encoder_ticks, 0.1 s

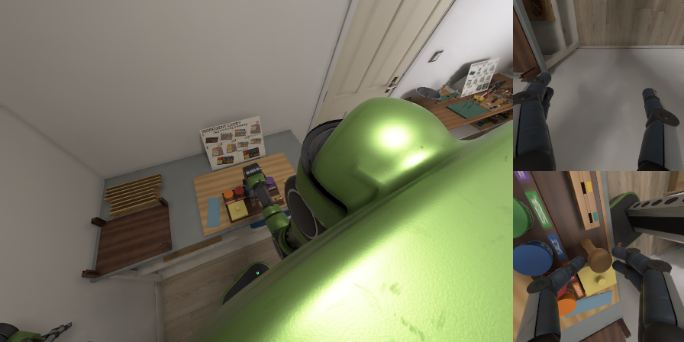R joints 21 -3 94 -3 -71 -170, 411 -348 137, -29 17 -94, -81 48 34, 38, tips 0 -28 145, 12 27 147, -12 28 147. L joints 35 10 95 -39 -111 -75, 407 530 243, 11 8 -99, -86 50 -6, 126, tips 0 75 145, 12 -74 147, -12 -74 147. Torso joints 835. Base. Head -45 55. Camera 84 -50 1030, 40 -40 -82, -70 -71 0
2292,2015,3121,2010,1235,113,38,0,-28,145,12,27,147,-12,28,147,2449,2161,3135,1607,780,1192,126,0,75,145,12,-74,147,-12,-74,147,835,0,0,2048,1539,2676

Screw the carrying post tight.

2293,2014,3122,2010,1235,115,31,0,-23,145,12,22,147,-12,23,147,2449,2161,3135,1607,780,1192,126,0,75,145,12,-74,147,-12,-74,147,835,0,0,2048,1540,2676
